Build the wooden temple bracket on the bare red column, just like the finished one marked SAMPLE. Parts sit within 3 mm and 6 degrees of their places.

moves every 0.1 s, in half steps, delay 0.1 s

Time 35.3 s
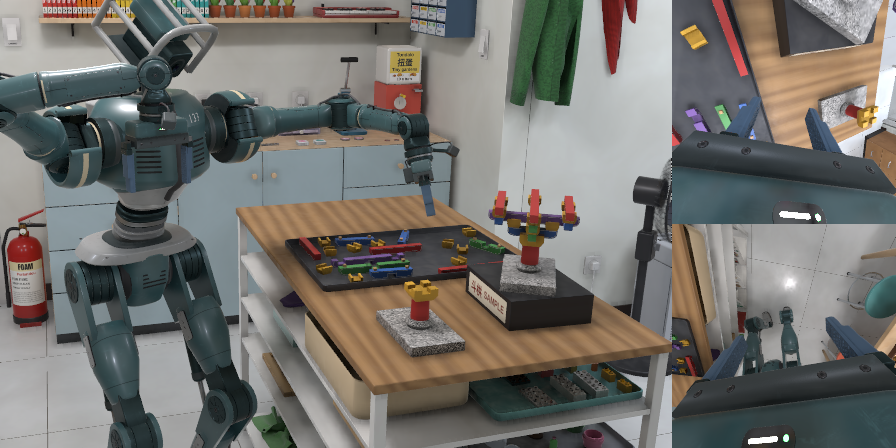C517 R416603651501600500424500435110e343561635 L560642743522593470490471405064e505594819

L515494579491466508500
L513496580491468508500
L513496580490468506500e463528537
L513496580491466508500e466528533
L514496577491466508500e471524526
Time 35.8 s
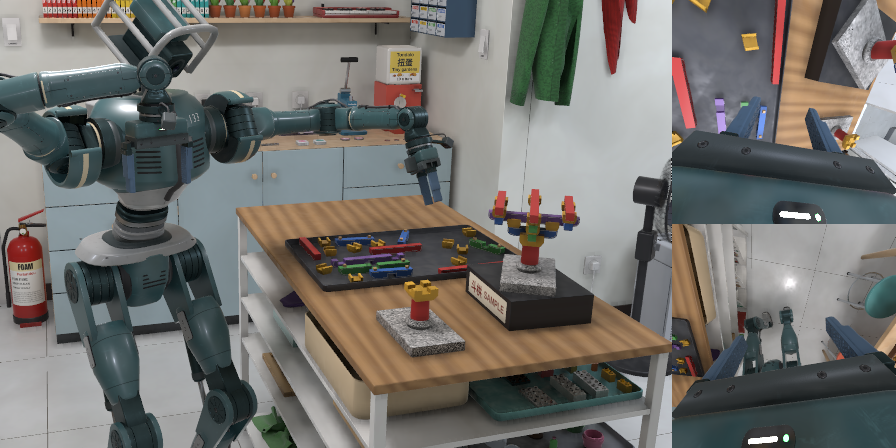C517 R416603651500600500424500435110e343561635 L564640766526591468523462410064e495600831

L513498575490470506500
L513500571490472506500
L509500557492478507500
L507500540496486505500
L504500523498492501500
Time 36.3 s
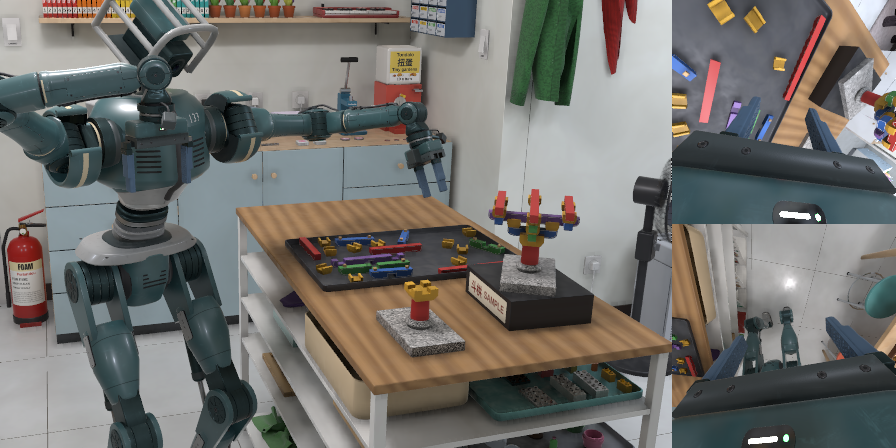C517 R416603651501600500424500435110e343561635 L567640784528590467547457423064e488605838

hold
hold
L500500500
hold
B500500495
B498500481
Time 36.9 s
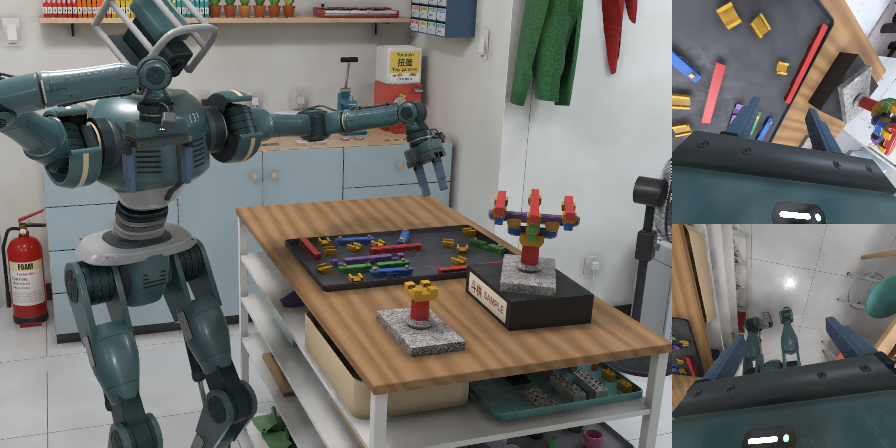C517 R416603651500600500424500435110e343561635 L568640786529590467549457424064e487606838

B497499465
B497499459
B497499465
B498500482
hold
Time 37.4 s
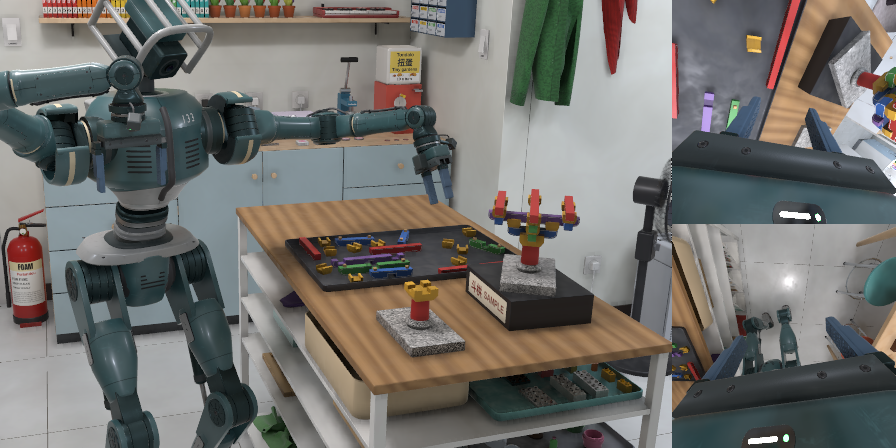C517 R403603649501600500417500445110e329561641 L569640765525590464539457419064e495605827

hold
hold
hold
hold
hold
B501501500
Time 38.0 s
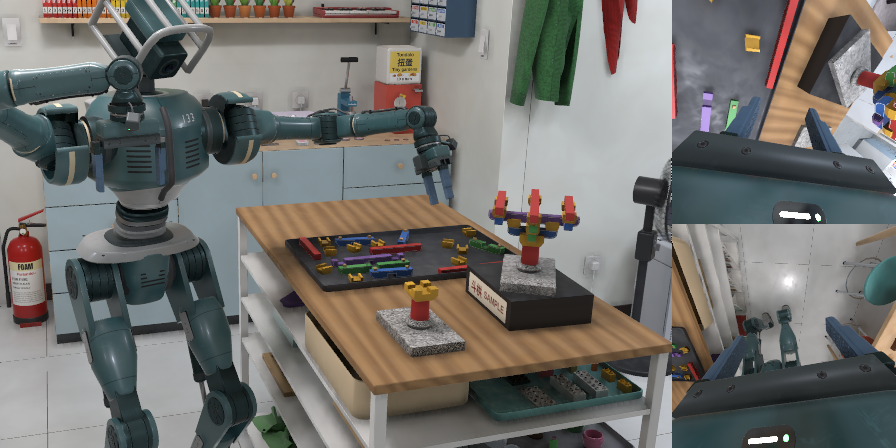C517 R403603649500600500417500444110e329561642 L569640765525590464540457419064e496606827

B503506499
B504511499
B504511499
B503506500
hold
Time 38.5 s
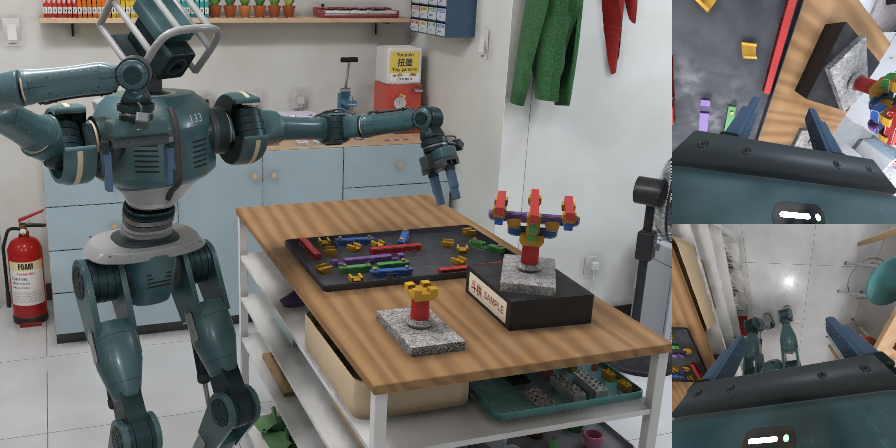C517 R408603650500600500417500445110e332561643 L574640766524590464540457419064e500606827

hold
hold
hold
hold
hold
R500504500 L500504500
